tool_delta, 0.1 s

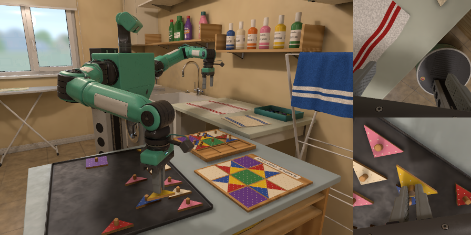R -53 363 590, -1 100 0, -38 0 -92, 11. L 212 217 1611, 0 100 0, -50 0 -87, 110. Base. Camera 439, 0 26 96, 100 1 0

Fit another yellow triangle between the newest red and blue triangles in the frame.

R506444492500500516489 L500500500 B500500500
